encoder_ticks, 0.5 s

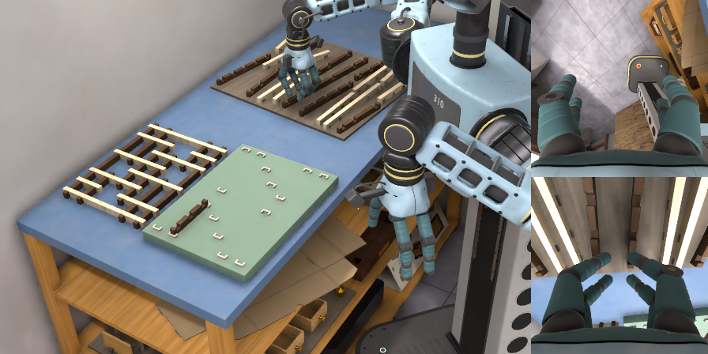R joints 82 129 -90 124 -89 81 56, 220 -522 868, 1 1 -100, -48 88 0, 20, tips 19 -18 131, 19 18 131, -19 18 131, -19 -18 131. L joints 140 79 -106 118 -64 115 -46, 341 329 1086, 0 0 -100, 0 -100 0, 112, tips 19 65 131, 19 -65 131, -19 -65 131, -19 65 131. Torso joints 623. Base. Camera 770 1152 1911, -20 -77 -60, -95 29 -6
2981,3516,1019,3455,1036,2972,2683,20,19,-18,131,19,18,131,-19,18,131,-19,-18,131,3644,2941,846,3392,1319,3352,1525,112,19,65,131,19,-65,131,-19,-65,131,-19,65,131,623,0,0,2048

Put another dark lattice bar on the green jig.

2989,3635,980,3315,1052,2954,2448,21,19,-18,131,19,18,131,-19,18,131,-19,-19,131,3646,2938,847,3389,1321,3355,1525,112,19,65,131,19,-65,131,-19,-65,131,-19,65,131,621,0,0,2048
